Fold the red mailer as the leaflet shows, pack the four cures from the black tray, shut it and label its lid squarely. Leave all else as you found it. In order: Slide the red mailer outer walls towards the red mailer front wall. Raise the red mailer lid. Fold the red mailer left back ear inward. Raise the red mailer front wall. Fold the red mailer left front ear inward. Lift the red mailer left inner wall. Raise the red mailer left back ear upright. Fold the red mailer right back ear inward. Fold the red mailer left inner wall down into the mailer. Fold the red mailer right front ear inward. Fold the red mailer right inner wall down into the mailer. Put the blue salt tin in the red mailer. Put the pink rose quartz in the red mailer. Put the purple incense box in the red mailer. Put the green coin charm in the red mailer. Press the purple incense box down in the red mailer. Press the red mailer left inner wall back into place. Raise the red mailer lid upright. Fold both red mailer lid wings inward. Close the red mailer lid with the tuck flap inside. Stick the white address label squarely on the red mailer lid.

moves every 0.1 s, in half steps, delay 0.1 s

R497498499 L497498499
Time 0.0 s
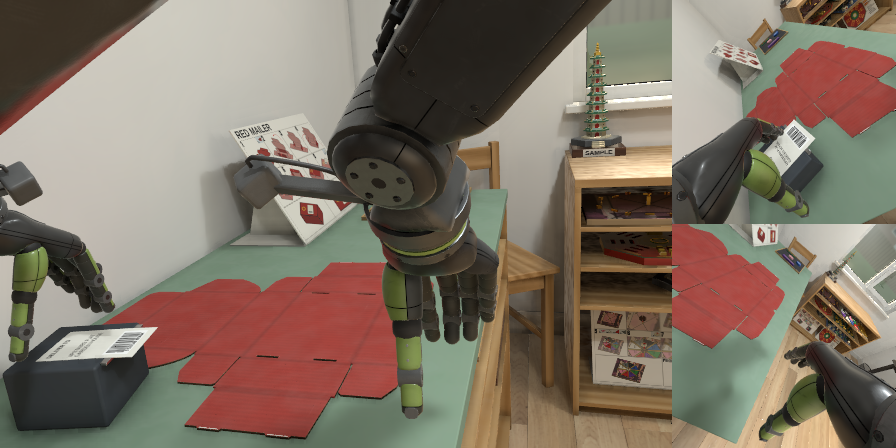C515 R515561357500600500532500595096t515488623i521606624m504606625r487607622l472604602e533470275 L423560393500600499468500405096t515512623i521394624m504394625r487393622l472396602e377571344

E490499
E466495
E432491
E400487
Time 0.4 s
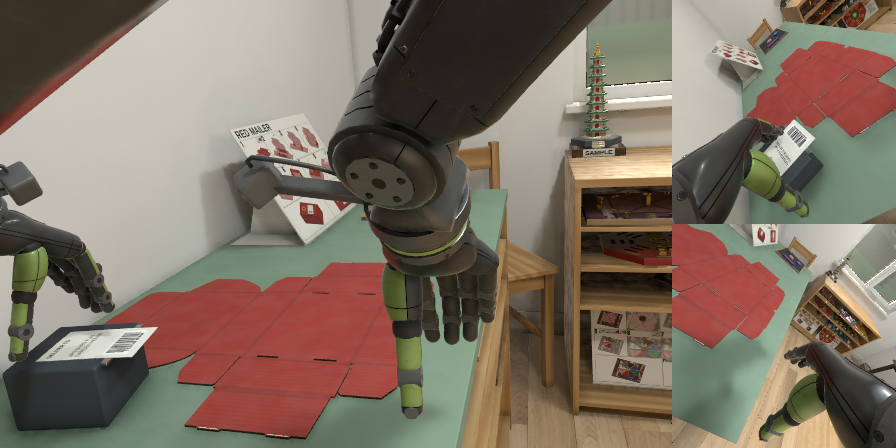C515 R515561357500600500532500595096t515488623i521606624m504606625r487607622l472604602e533470275 L423560393500600499468499405096t515512623i521394624m504394625r487393622l472396602e377571344

E380484
E378484
E393486
E424490
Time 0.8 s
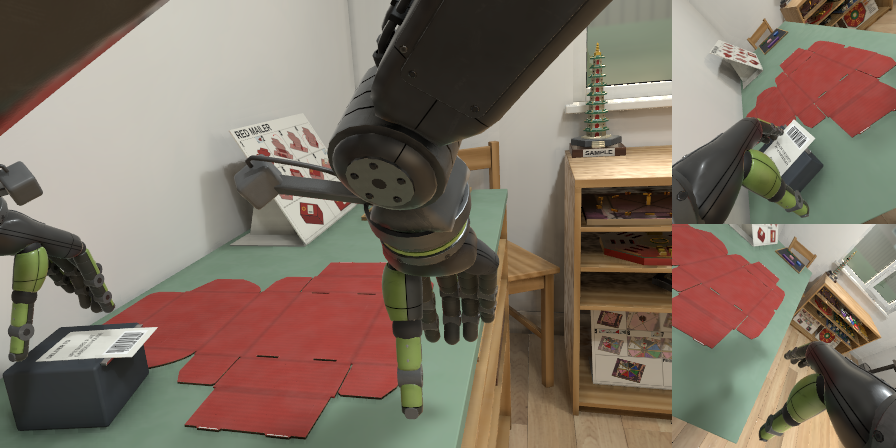C515 R515561357500600500532500595096t515488623i521606624m504606625r487607622l472604602e533470275 L423560393500600499468499405096t515512623i521394624m504394625r487393622l472396602e377571344

hold
hold
hold
hold
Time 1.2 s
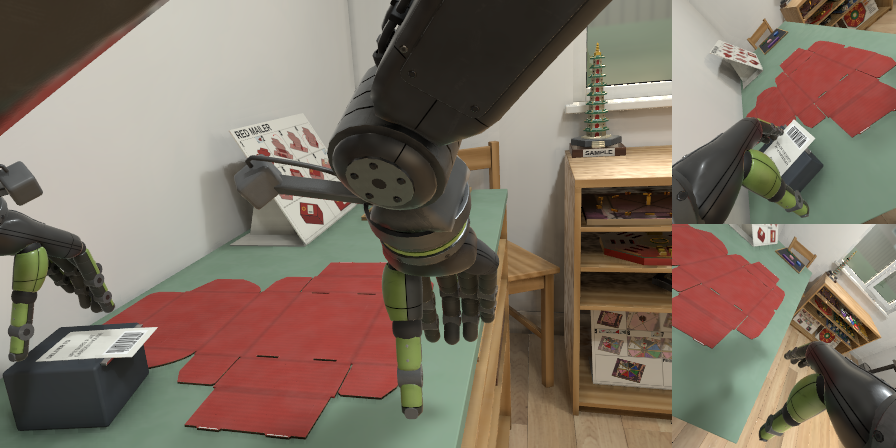C515 R515561357500600500532500595096t515488623i521606624m504606625r487607622l472604602e533470275 L423560393500600499468499405096t515512623i521394624m504394625r487393622l472396602e377571344

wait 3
R498492499 L498494499
R498482499e500484500 L498482499e500484500
R498466499e501468503 L498466499e499468497
R498452499e500456500 L498452499e500456500
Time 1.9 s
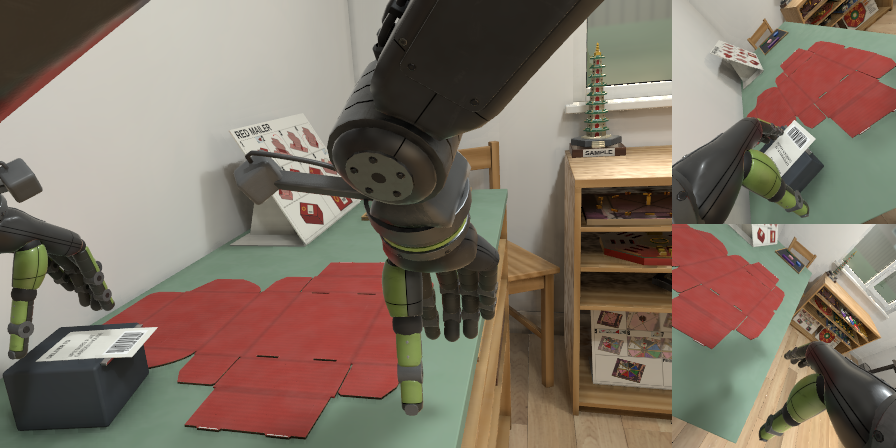C515 R515559357500600500532500595096t515488623i521606624m504606625r487607622l472604602e533467275 L423557393500600499468499405096t515512623i521394624m504394625r487393622l472396602e377568344

R496444498e497450496 L496446498e504452505
R496446498e496452498 L496448498e504454505
R498450499e498456499 L496454498e501456503
R498456499e499460502 L498458499e500458500
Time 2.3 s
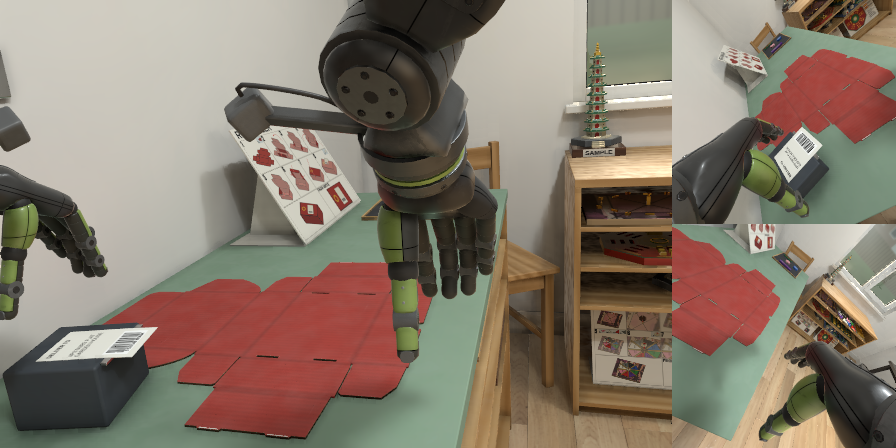C515 R515548357500600500532500595096t515488623i521606624m504606625r487607622l472604602e533457274 L423547393500600499468499405096t515512623i521394624m504394625r487393622l472396602e378558345

R498458499e501460503 L498456499e500458500
R496458498e501460503 L498458499e500458500
R496464498e503464504 L496466498e496464495
R496478498e503476506 L496480498e493476492
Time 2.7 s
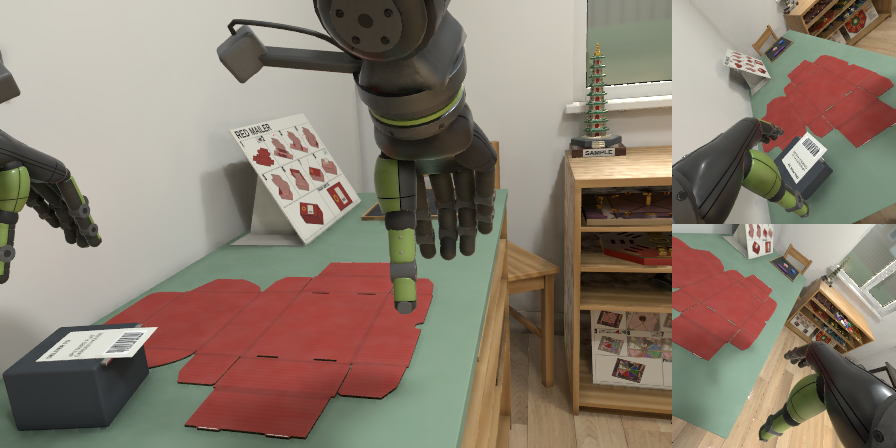C515 R515539357500600500532500595096t515488623i521606624m504606625r487607622l472604602e533448274 L423538393500600499468500405096t515512623i521394624m504394625r487393622l472396602e378549344

hold
hold
hold
hold
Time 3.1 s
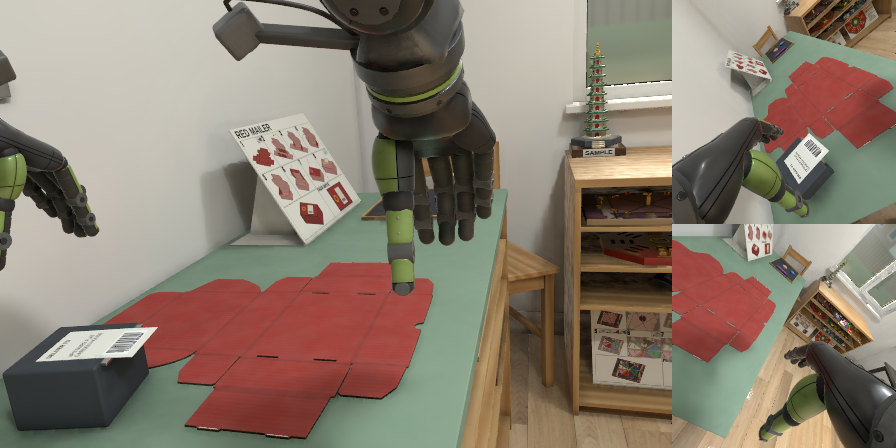C515 R515538357500600500533500595096t515488623i521606624m504606625r487607622l472604602e533447275 L423537393500600499468499405096t515512623i521394624m504394625r487393622l472396602e377548344

hold
B500499501
B499495503
R498498499 B497490506
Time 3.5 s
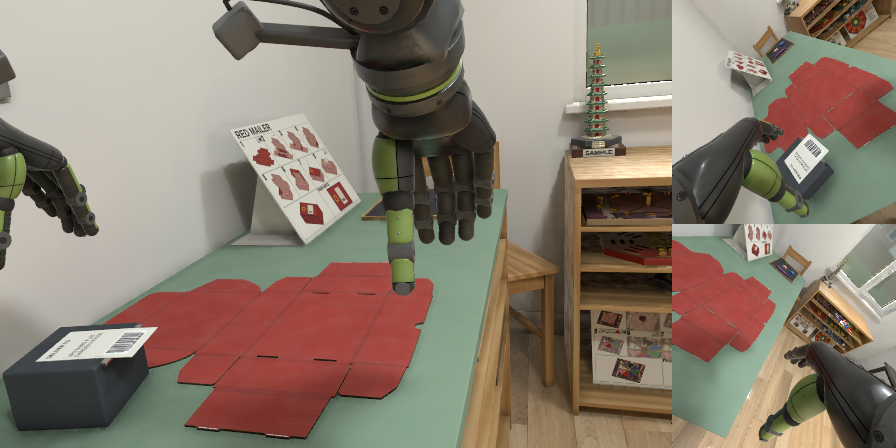C515 R515537358500600500532500595096t515488623i521606624m504606625r487607622l472604602e534447275 L423537393500600499468499405096t515512623i521394624m504394625r487393622l472396602e377548343

B496485509
B495480512
B494476514
B493471517
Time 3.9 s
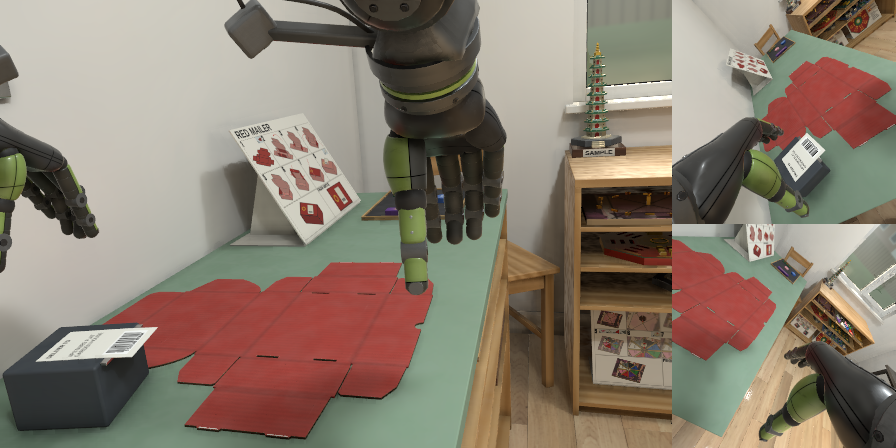C515 R519537356500600500529500596096t515488623i521606624m504606625r487607622l472604602e541447274 L426537388500600499471499404096t515512623i521394624m504394625r487393622l472396602e382548337

B493467520
B492462523
B490458525
B489455528
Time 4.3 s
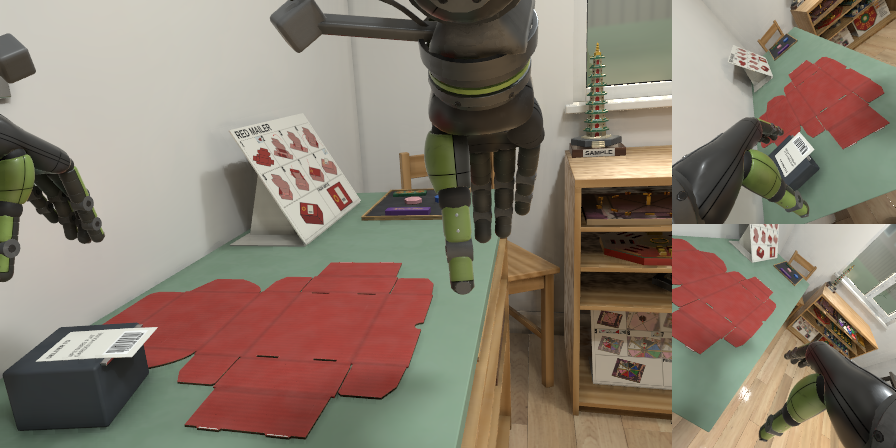C515 R527538355500600500523500597096t515488623i521606624m504606625r487607622l472604602e554447275 L432537381500600499478499403096t515512623i521394624m504394625r487393622l472396602e391548327

B489451530
B489448531
B488445533
B488442535
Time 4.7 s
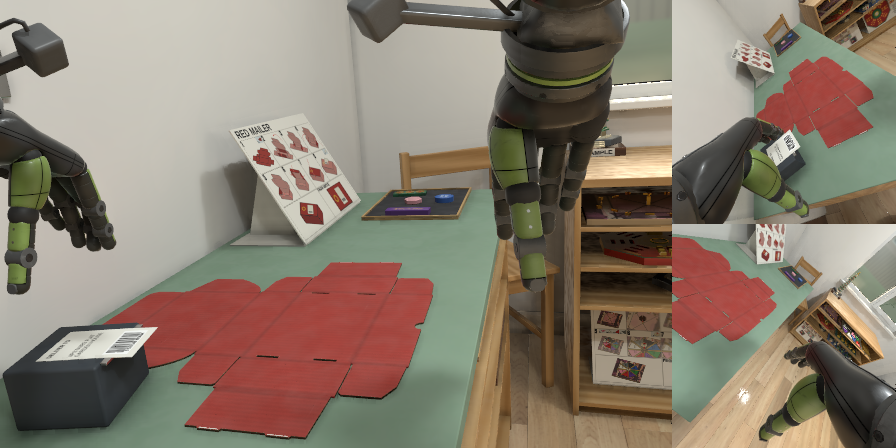C515 R538537354500600500513500599096t515488623i521606624m504606625r487607622l472604602e572447276 L441537371500600499487499401096t515512623i521394624m504394625r487393622l472396602e406548313

B487440536
B486438537
B486437538
B486436539
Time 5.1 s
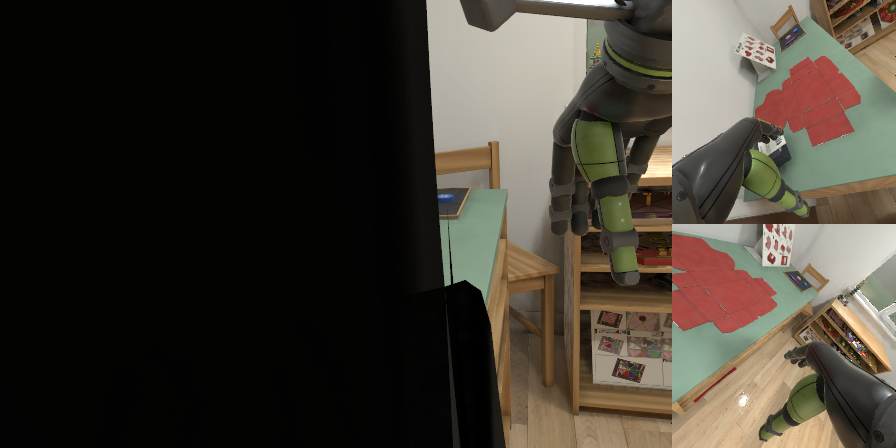C515 R550538354500600500504500600096t515488623i521606624m504606625r487607622l472604602e594447281 L452537361500600499497499400096t515512623i521394624m504394625r487393622l472396602e424548299

B486434540
B486434540
B486434539
B486435539
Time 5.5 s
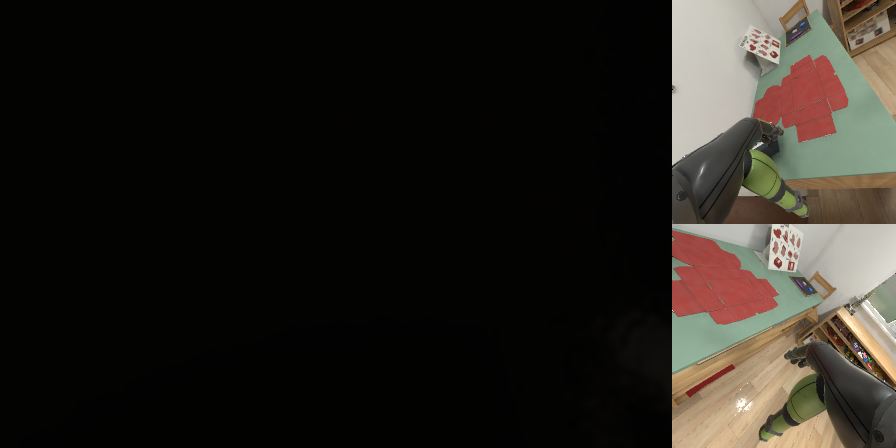C515 R564538356499600500492500600096t515488623i521606624m504606625r487607622l472604602e616447288 L466537351500600500509499400096t515512623i521394624m504394625r487393622l472396602e446548286

B486435539
B486436539
B487438538
B487440536
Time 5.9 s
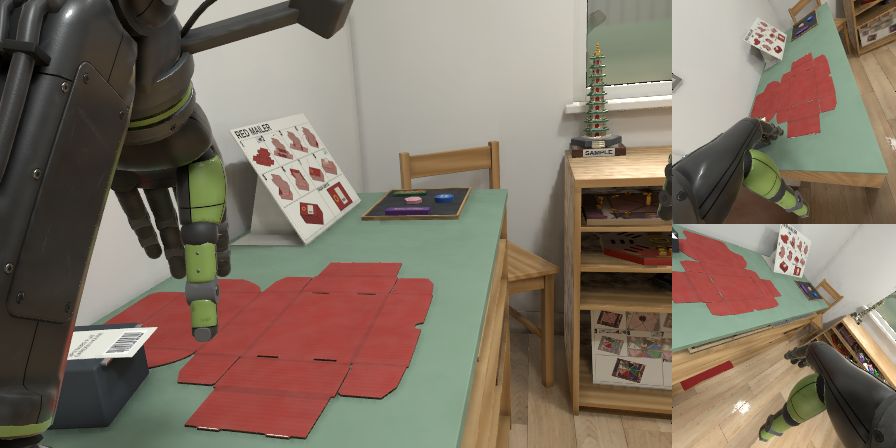C515 R578538359500600500480500598096t515488623i521606624m504606625r487607622l472604602e637447298 L480537343500600500520500402096t515512623i521394624m504394625r487393622l472396602e468548276

B487442534
B488444534
B489447532
B489451530
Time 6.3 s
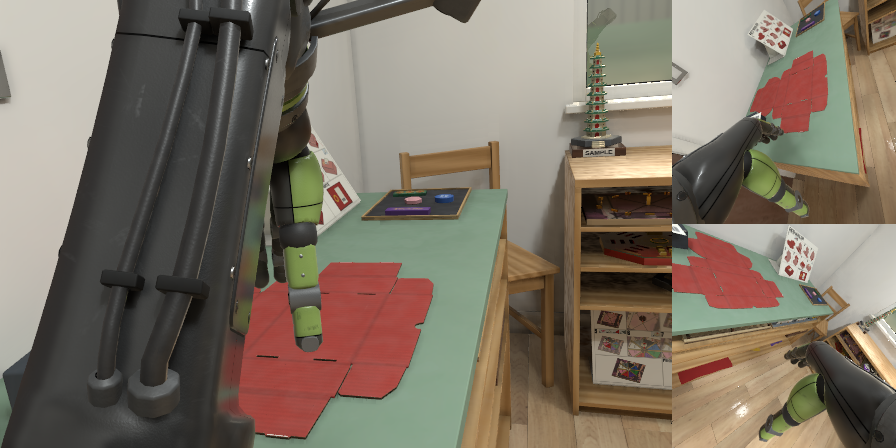C515 R591538364499600500469500595096t515488623i521606624m504606625r487607622l472604602e654447308 L496537336500600500531500405096t515512623i521394624m504394625r487393622l472396602e488548269

B489454528
B490458526
B491461523
B492465520
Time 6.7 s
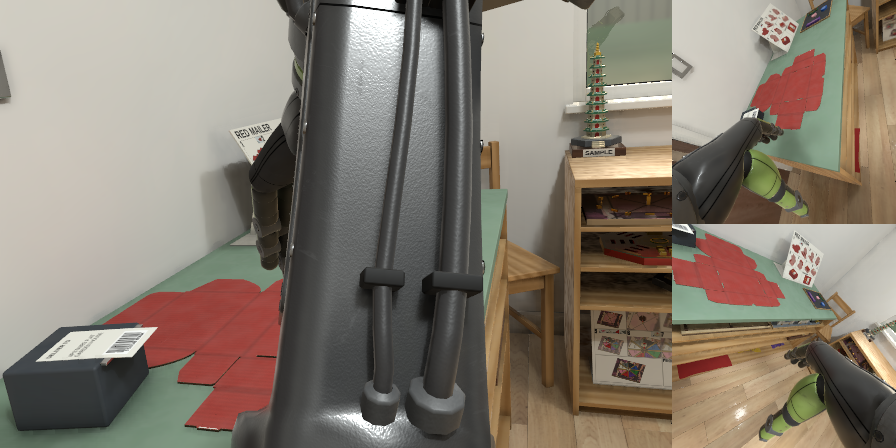C515 R598538367499600500462500593096t515488623i521606624m504606625r487607622l472604602e667447318 L505537333500600500538500407096t515512623i521394624m504394625r487393622l472396602e504548265

B493470518
B494475516
B495479513
B496484509
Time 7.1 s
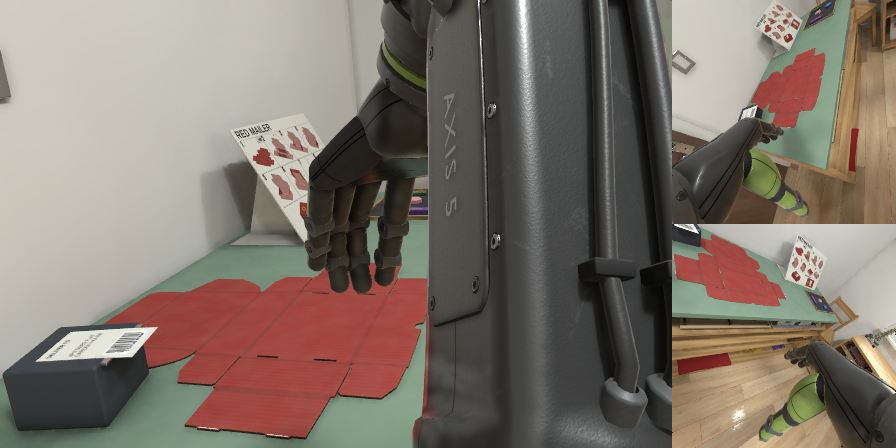C515 R604538370499600500458500591096t515488623i521606624m504606625r487607622l472604602e674447324 L513537332500600500543499410096t515512623i521394624m504394625r487393622l472396602e515548264

B497489506
B499494504
hold
B502496503
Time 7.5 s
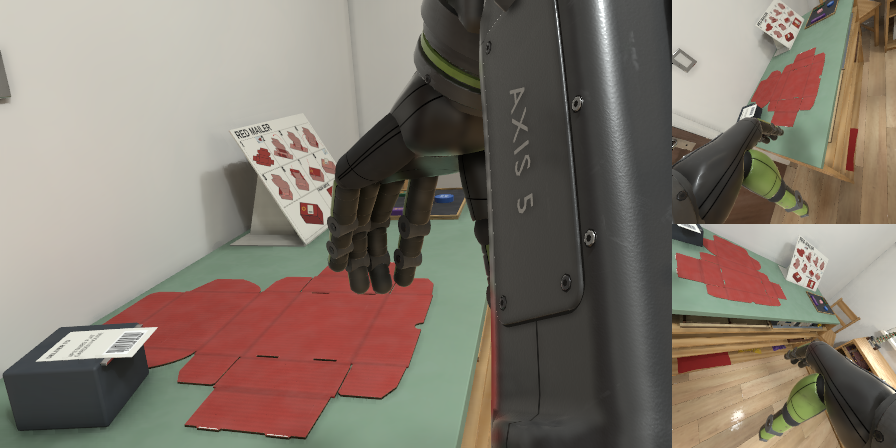C515 R606538371499600500456500590096t515488623i521606624m504606625r487607622l472604602e676447325 L515537331500600500544500410096t515512623i521394624m504394625r487393622l472396602e517548263

B504491506
B507486509
B509481512
B512475516
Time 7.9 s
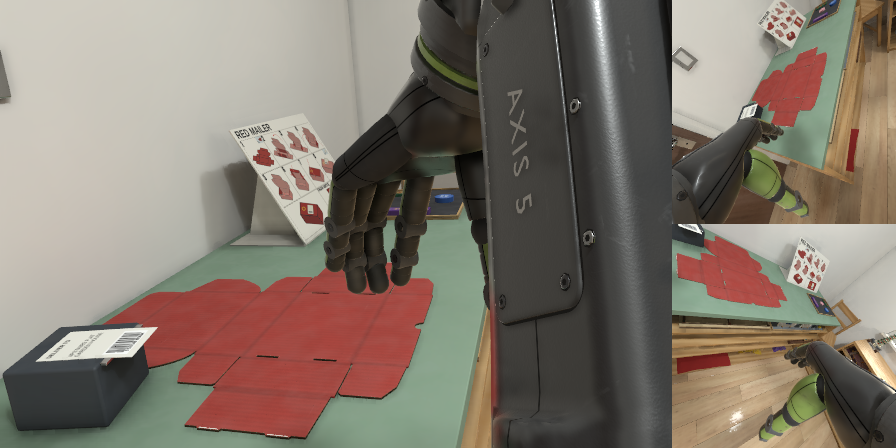C515 R605537375500600500454500589096t515488623i521606624m504606625r487607622l472604602e678447332 L516537333501600500546500411096t515512623i521394624m504394625r487393622l472396602e521548267

B514470519
B516466521
B519462524
B521459527
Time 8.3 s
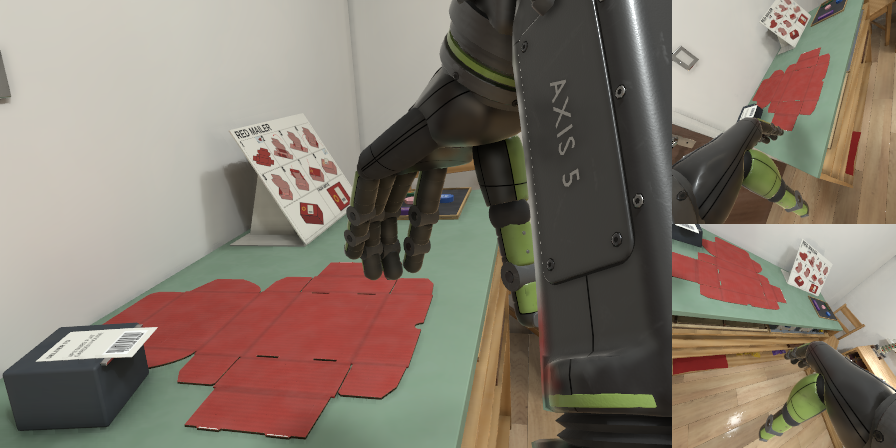C515 R607537387500600500449500586096t515488623i521606624m504606625r487607622l472604602e681447350 L520537340501600500551499414096t515512623i521394624m504394625r487393622l472396602e528548275

B522455530
B524451532
B526448534
B528445535
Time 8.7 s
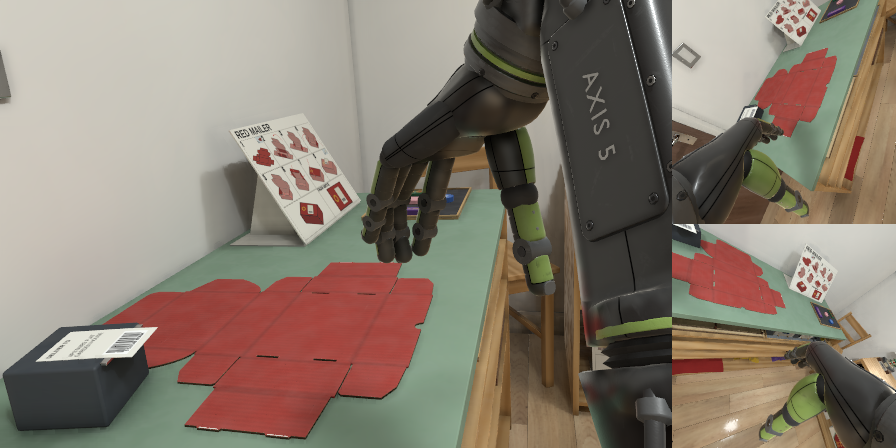C515 R606537406500600500442500581096t515488623i521606624m504606625r487607622l472604602e684447376 L524537351501600500559500419096t515512623i521394624m504394625r487393622l472396602e539548287

B529443537
B530441539
B531439540
B532437541
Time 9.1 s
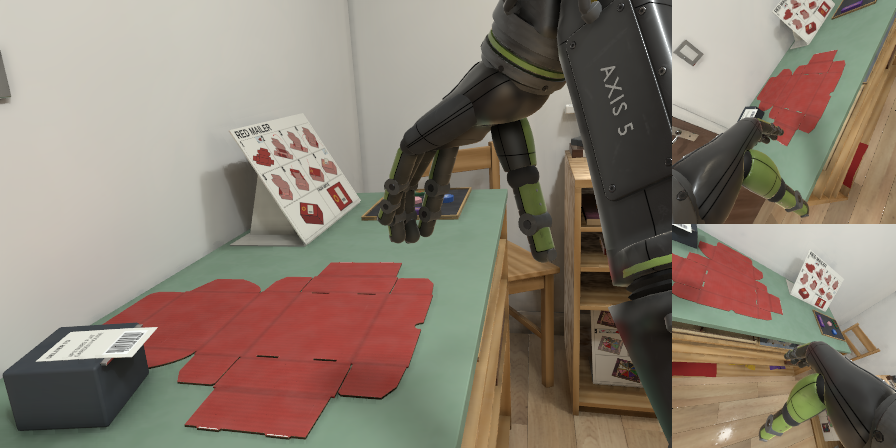C515 R603538432500600500432500573096t515488623i521606624m504606625r487607622l472604602e684447409 L528537367501600500569499427096t515512623i521394624m504394625r487393622l472396602e550548303

B532437541
B533436541
B533436541
B533436542
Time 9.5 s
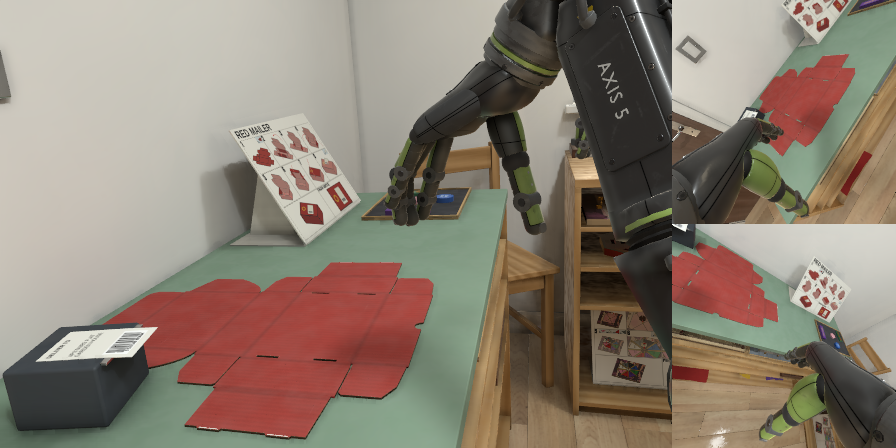C515 R596537457499600500423500564096t515488623i521606624m504606625r487607622l472604602e680447444 L530537383500600500577500436096t515512623i521394624m504394625r487393622l472396602e560548322

B532437542
B531439540
B530440539
B529442538
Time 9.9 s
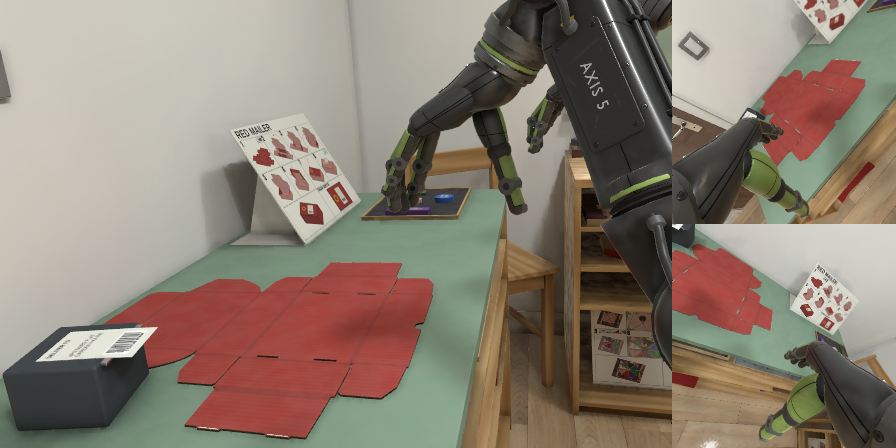C515 R588538477500600500417500555096t515488623i521606624m504606625r487607622l472604602e671447477 L530537397501600500583499445096t515512623i521394624m504394625r487393622l472396602e567548342

B529444537
B527446535
B525449533
B524453531
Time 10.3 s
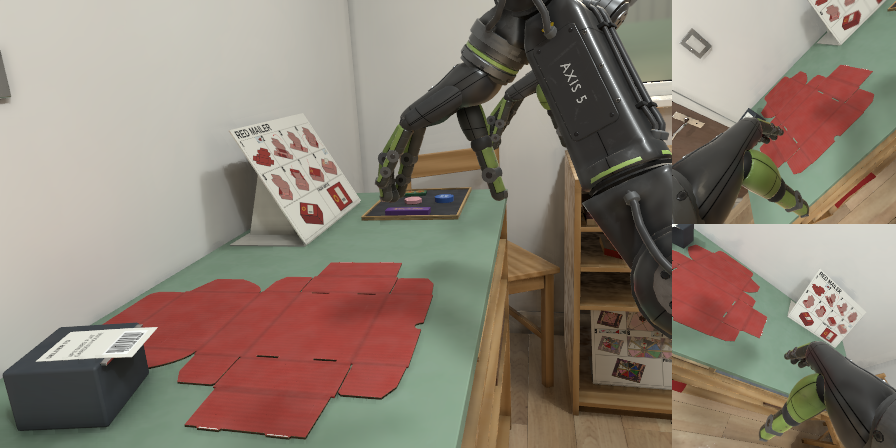C515 R578538497500600500411500546096t515488623i521606624m504606625r487607622l472604602e661447505 L529537411501600500589499454096t515512623i521394624m504394625r487393622l472396602e572548359

B522456528
B519460525
B517465523
B516469521
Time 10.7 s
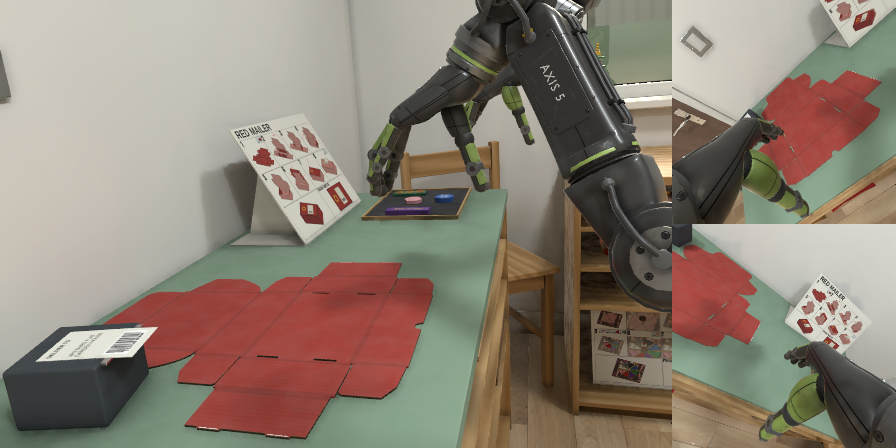C515 R568538511500600500408500539096t515488623i521606624m504606625r487607622l472604602e651447525 L527537421501600500592499462096t515512623i521394624m504394625r487393622l472396602e573548373

B513473518
B510478514
B508483510
B506488507
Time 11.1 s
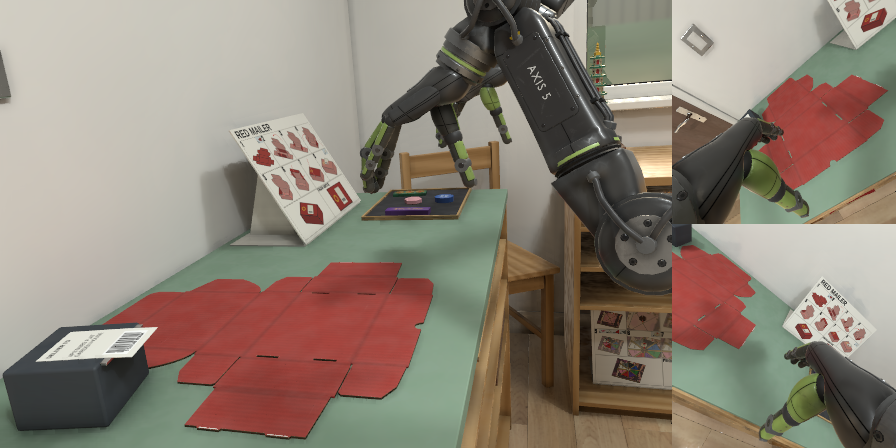C515 R562538519500600499406500534096t515488623i521606624m504606625r487607622l472604602e645447536 L525537427501600500594499466096t515512623i521394624m504394625r487393622l472396602e574548380

B503493505
hold
hold
hold
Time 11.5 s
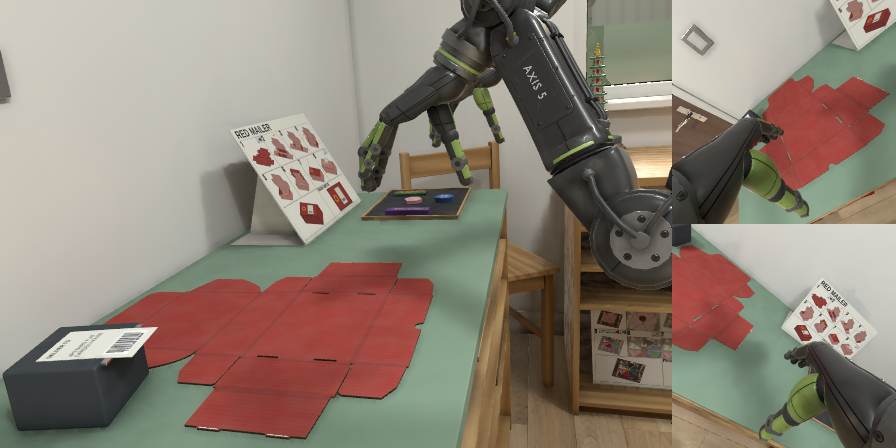C515 R561538520500600500406500533096t515488623i521606624m504606625r487607622l472604602e644447538 L525537428501600500595499467096t515512623i521394624m504394625r487393622l472396602e574548382

hold
hold
E505500
E527499
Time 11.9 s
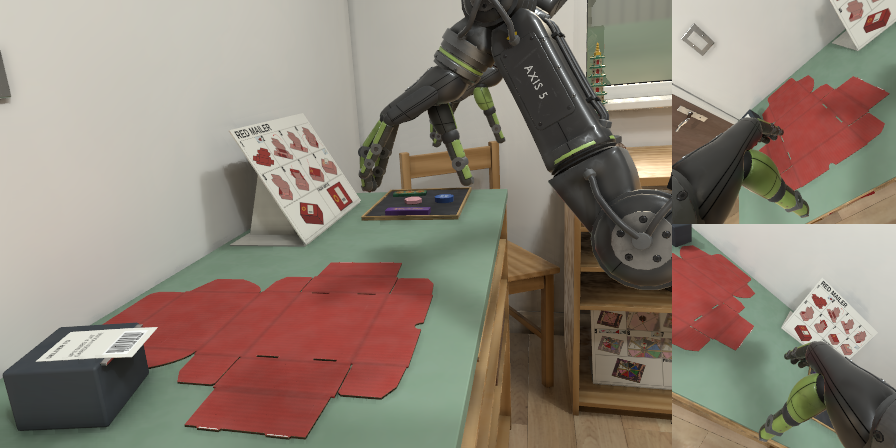C515 R561538520500600500406500533096t515488623i521606624m504606625r487607622l472604602e644447538 L525537428501600500595499467096t515512623i521394624m504394625r487393622l472396602e574548382

E559498
E591497
E611497
E612497
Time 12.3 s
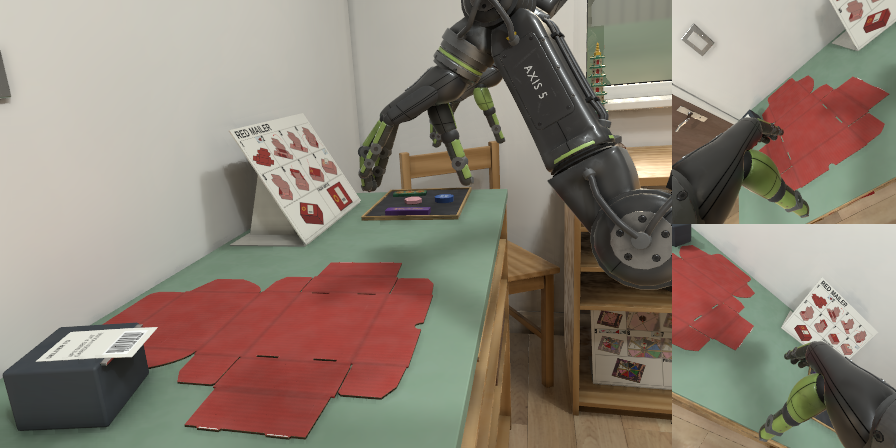C515 R561538520500600500406500533096t515488623i521606624m504606625r487607622l472604602e644447538 L525537428501600500595499467096t515512623i521394624m504394625r487393622l472396602e574548382

E593498
E559498
hold
hold
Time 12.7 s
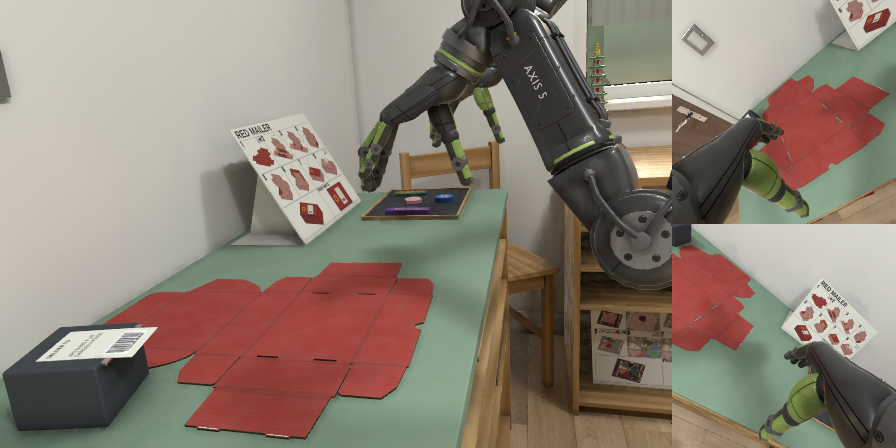C515 R561538520500600500406500533096t515488623i521606624m504606625r487607622l472604602e644447538 L525537428501600500595499467096t515512623i521394624m504394625r487393622l472396602e574548382

hold
hold
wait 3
Lt517491502i501493497m500497500
Lt548461497i502480490m500484497r499493498l499498499
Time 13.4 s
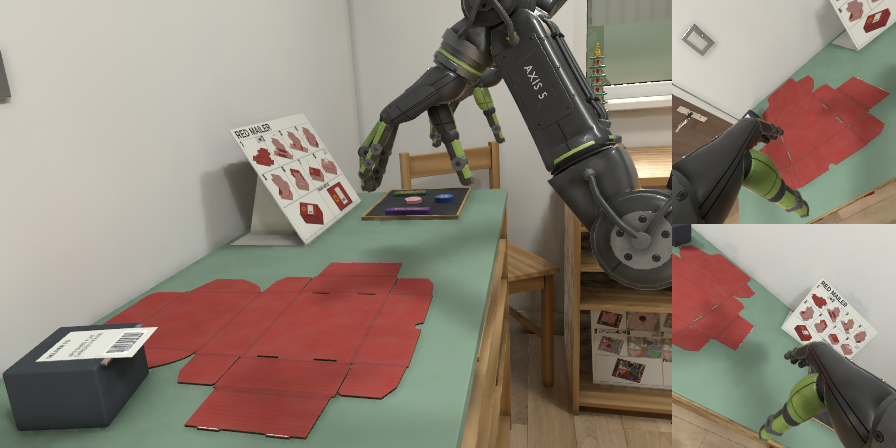C515 R561538520500600500406500533096t515488623i521606624m504606625r487607622l472604602e644447538 L525537428501600500595499467096t516512623i521394624m504394625r487393622l472396602e574548382

Lt558431479i504471482m500471491r498479491l496494496
Lt535413459i505470476m500463482r497474486l492488490
Lt497423456m501472481r496474481l491486488
Lt481453472l492487487
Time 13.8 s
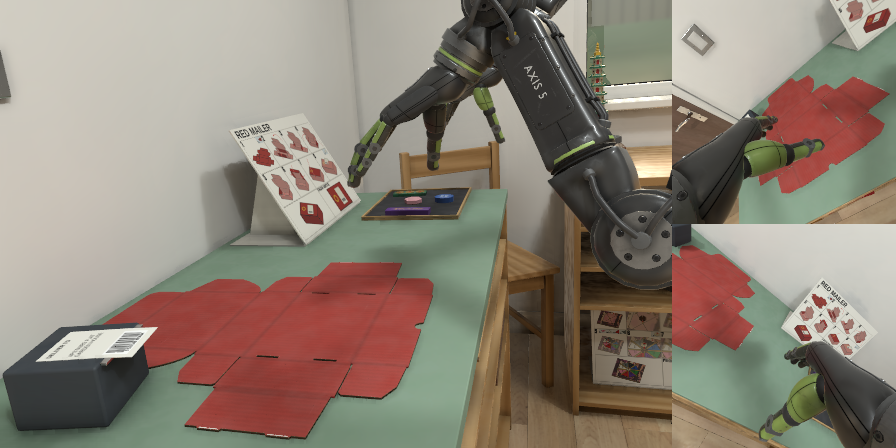C515 R561538520500600500406500533096t515488623i521606624m504606625r487607622l472604602e644447538 L525537428501600500595499467056t580430595i526363604m504357612r485369610l466388597e574548382

Lt483482490i500497496m500494494r499494495l496495495
Lt491496501i501502502m500506506r500501502l498498497
Lt493506509i502508508m500547524r501527517l501509507
Lt488513515i503517513m500596506r505580512l506545517
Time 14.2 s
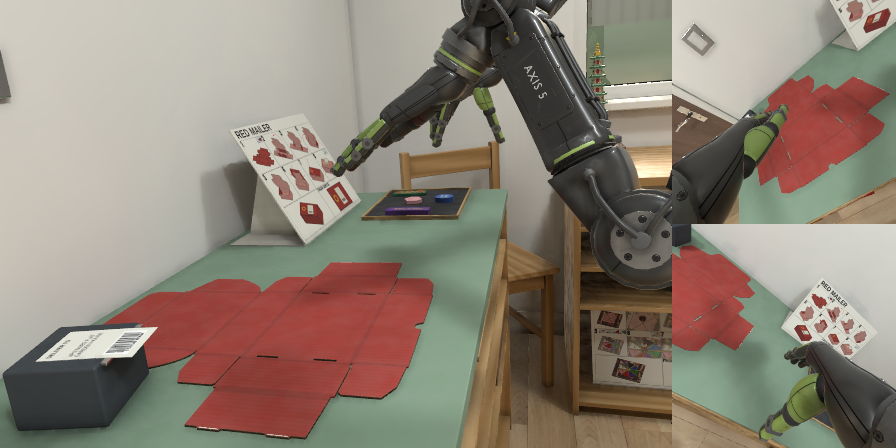C515 R561538520500600500406500533096t515488623i521606624m504606625r487607622l472604602e644447538 L525537428501600500595499467021t558401580i527365606m504364616r483366608l461382590e574548382

Lt480519514i502523514m501598456r507598470l515577495
Lt479516509i501516509m502557438r505566443l515568460
Lt487509503i500508504m501513458r502522452l518530452
Lt495503500i500504502l505504474
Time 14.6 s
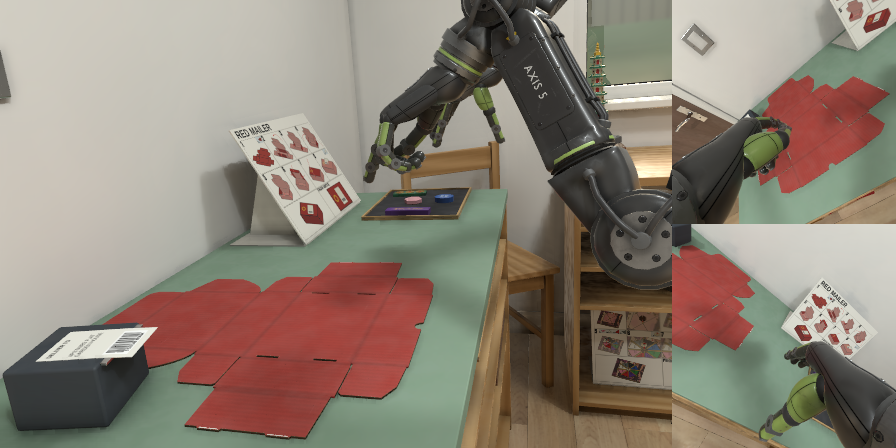C515 R561538520500600500406500533096t515488623i521606624m504606625r487607622l472604602e644447538 L525537428501600500595499467000t535419594i529386620m506461571r490463572l478462572e574548382

Lt499502501m500500496r500500495l499500491
Li500502500r500499495l499500498
Rr500499500 Lt500502500r500499497l500500498
Ri501500500m501500500r500480501l501492504 Lt499501500i500501500r500500498l501500498
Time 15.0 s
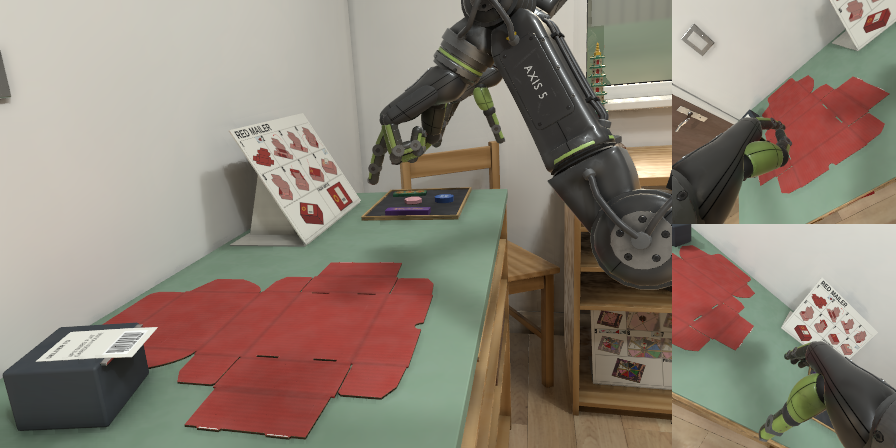C515 R561538520500600500406500533096t515488623i521606624m504606625r487606622l472604602e644447538 L525537428501600500595499467000t533422595i529390621m506460564r490462560l478463556e574548382

Ri502500500m502500500r501448487l503463506 Lr500500499
Ri502500500r502438457l507439486
Rr502461448l506448460
Rr502488463l504476456
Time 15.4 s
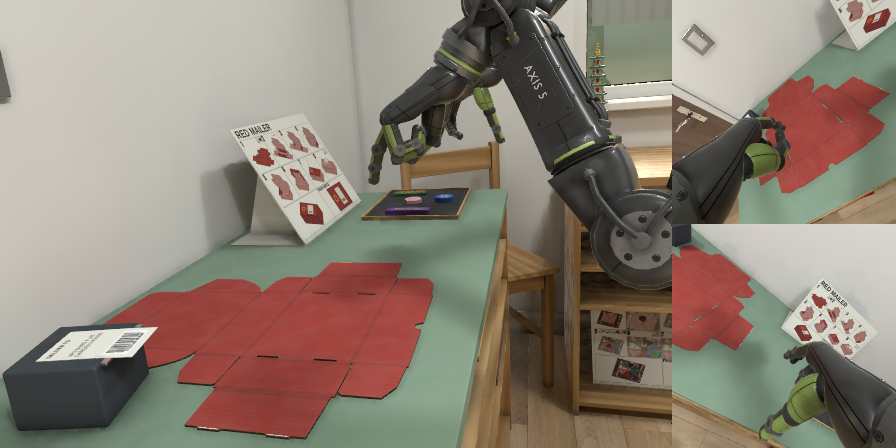C515 R561538520500600500406500533096t515488623i523605624m506606625r489543592l477550599e644447538 L525537428501600500595499467000t532422595i529391622m506460564r490462559l478463554e574548382

Rr501499488l500497472
Rr500500498l500500492
Rr500500498l501500498
R502496499r500501497l500500498
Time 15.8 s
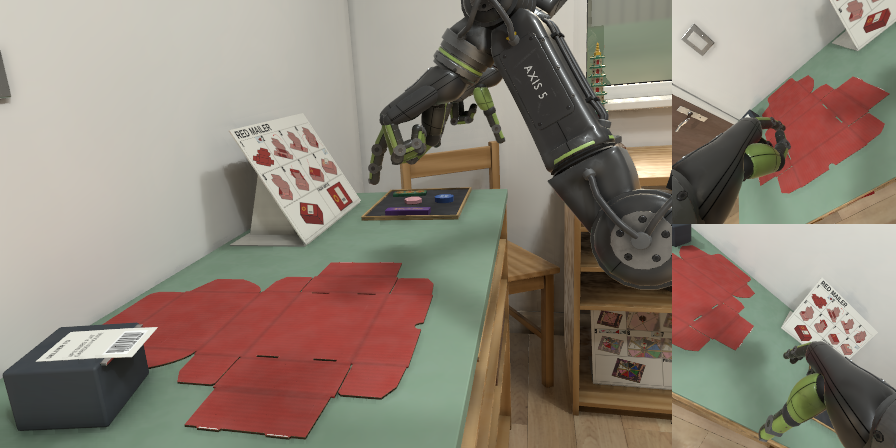C515 R561538520500600500406500533096t515488623i523606624m506606625r490540569l479538562e644447538 L525537428501600500595499467000t532422595i529391622m506460564r490462559l478463554e574548382

R505494506501504502500r500500498l500500498
R510492515501508502500r500500499l500500499
R512490525501510502500r500500499
R516486534502514504500
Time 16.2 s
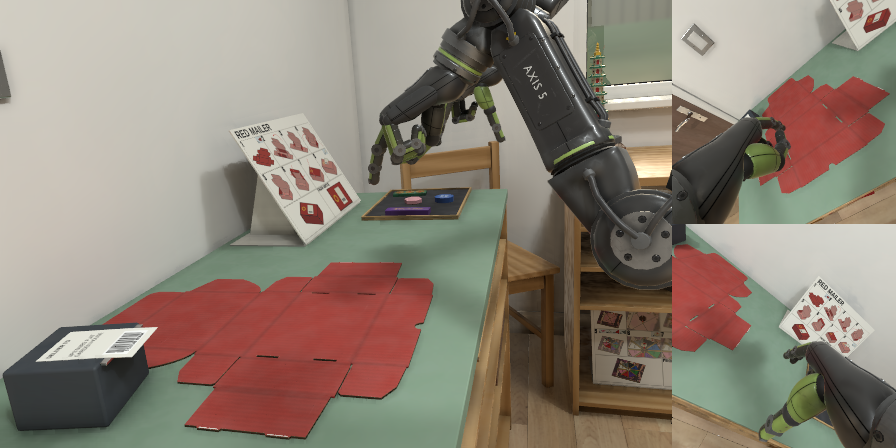C515 R562537523499600500407499536096t515488623i523606624m506606625r490540567l479538560e647447539 L525537428501600500595499467000t532422595i529391622m506460564r490462559l478463554e574548382

R521484543502520504500e533502504
R524482551501522506500e539504503
R527482560502524508500e548512508
R530482568500528509500
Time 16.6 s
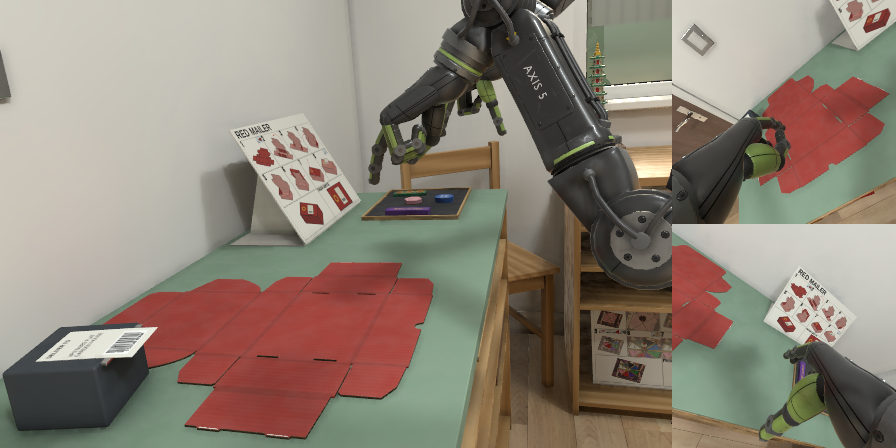C515 R566534534495600501413495549096t515488623i523606624m506606625r490540566l479538560e656449540 L525537428501600500595499467000t532422595i529391622m506460564r490462559l478463554e574548382

R533484573500530509500
R535490579499530512500
R535496579497532512500e560556514
R535504574494532512500e560568514
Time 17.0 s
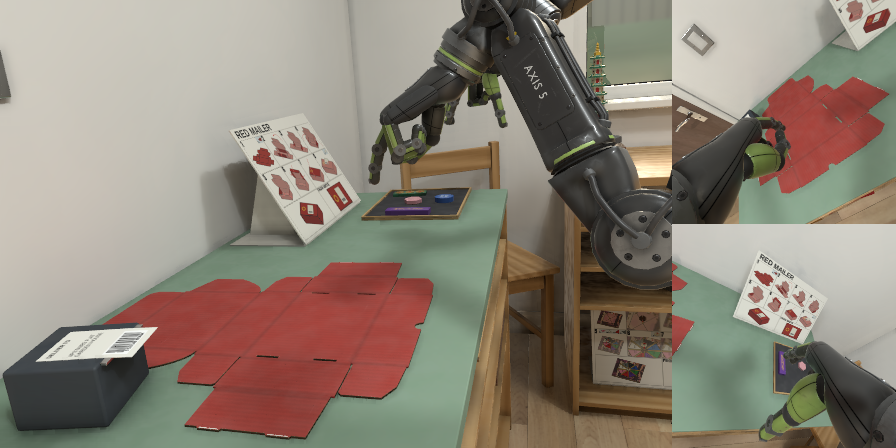C515 R573531551487599501427489567096t515488623i523606624m506606625r490540566l479538560e670458543 L525537428501600500595499467000t532422595i529391622m506460564r490462559l478463554e574548382

R534516566492530511500e550578512
R528530553489528510500e540586510
R518542538486526509500e524598509
R504550522485522510500e511604508
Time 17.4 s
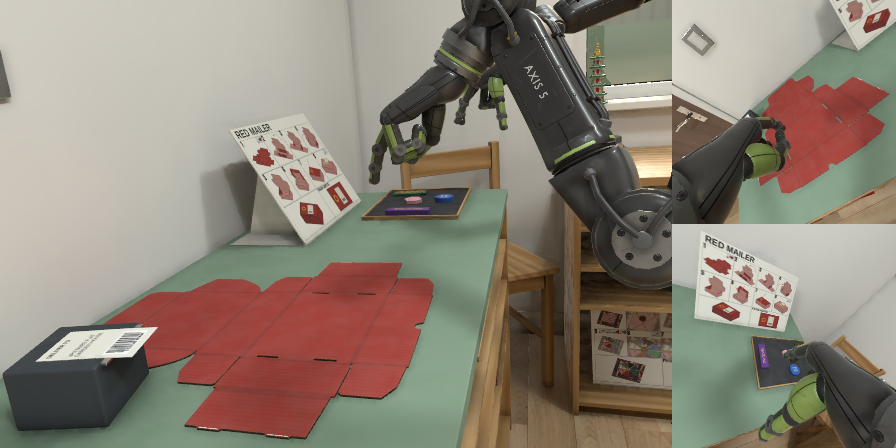C515 R579536565479598497445490583096t515488623i523606624m506606625r490540566l479538560e678477545 L525537428501600500595499467000t532422595i529391622m506460564r490462559l478463554e574548382

R487556506484518508500e493610503
R468562493483512506500e476612500
R449564486486506504500e456608496
R436564486490500502500e440604491
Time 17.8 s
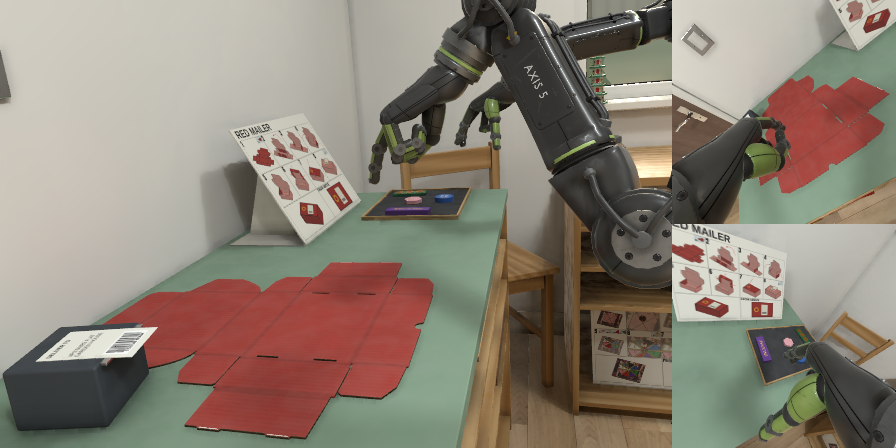C515 R574549566473596487455499589096t515488623i523606624m506606625r490540566l479538560e674500545 L525537428501600500595500467000t532422595i529391622m506460564r490462559l478463554e574548382

R429562490493494499500e429596485
R424564485496490495500
R417562471497488495500
R411556458497486495500
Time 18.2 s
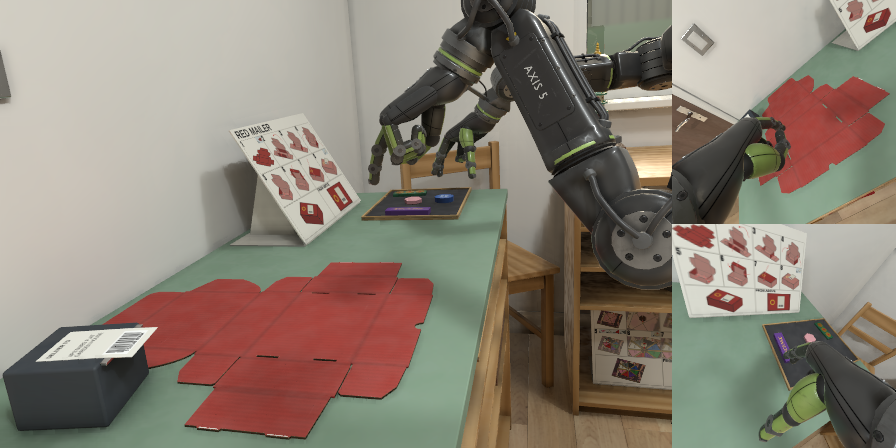C515 R556566562477595480450506586096t515488623i523606624m506606625r490540566l479538560e656519541 L525537428501600500595499467000t532422595i529391622m506460564r490462559l478463554e574548382

R407550444499482494500
R405542435501478493500e399546455
R404534424503476492500e396538450
R406526414505474491500e399524446
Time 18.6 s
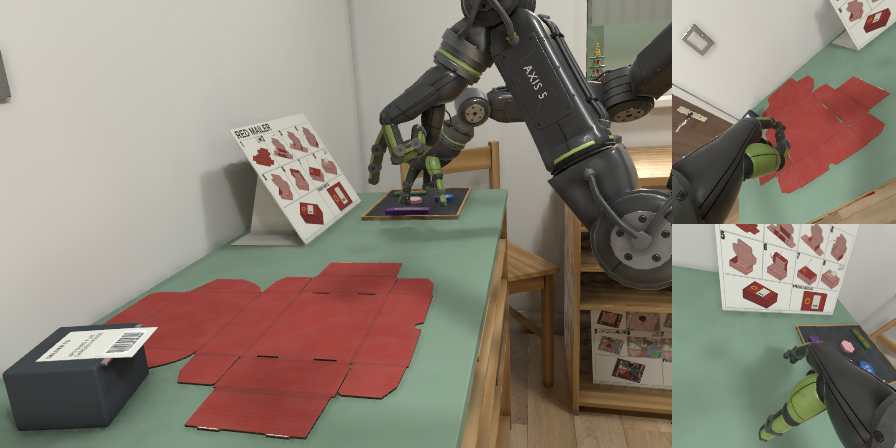C515 R538575550485596476439510579096t515488623i523606624m506606625r490540566l479538560e635529532 L525537428501600500595499467000t532422595i529391622m506460564r490462559l478463554e574548382

R411514410507472492500e403512444
R416504407507472492500e407502444
R423498408510474493500e413496444
R431492411510474493500e422490444
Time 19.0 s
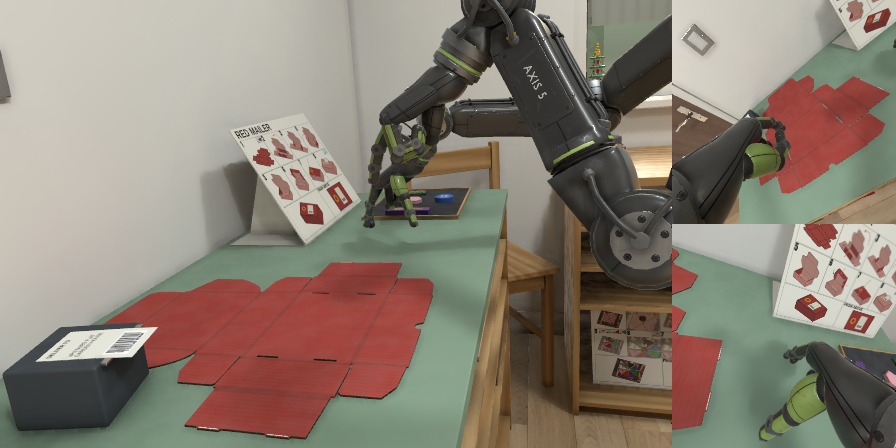C515 R518579529497598479423512563096t515488623i523606624m506606625r490540566l479538560e615530520 L525537428501600500595499467000t532422595i529391622m506460564r490462559l478463554e574548382

R438486412511474495500
R445484417513476494500
R453480425513478494500
R461478432511480495500
